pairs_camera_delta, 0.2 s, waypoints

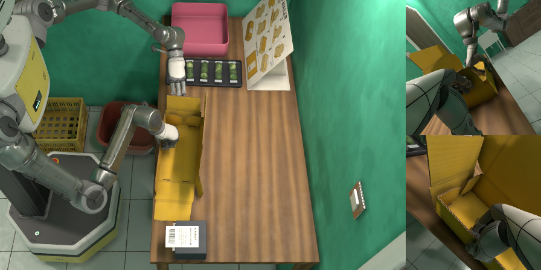R -159 30 1822, -32 50 81, 94 3 35, 0, tips 17 41 133, 25 57 134, 6 55 134, -11 50 130. L -114 -171 1887, 1 74 67, -15 -66 74, 102, tips 9 9 133, 25 -111 135, 6 -107 136, -11 -113 131. Base. Camera 2418, 4 -52 -85

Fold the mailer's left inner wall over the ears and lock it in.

R: position x=-2 y=+1 z=+4 rotation rx=+0.1 ry=-0.8 rz=+0.0 grip=+1 thumb thumb_x=+4 thumb_y=+28 thumb_z=-12 index index_x=-3 index_y=-14 index_z=-6 middle middle_x=+0 middle_y=-6 middle_z=-3 ring ring_x=+0 ring_y=+1 ring_z=+0 | L: position x=+5 y=+4 z=-6 rotation rx=-0.8 ry=+1.1 rz=+0.8 grip=-14 thumb thumb_x=+1 thumb_y=-8 thumb_z=+1 index index_x=+0 index_y=+11 index_z=+1 middle middle_x=+0 middle_y=+8 middle_z=+0 ring ring_x=+0 ring_y=+9 ring_z=+0 | base forward=+0 left=+0 turn_left=+0.0
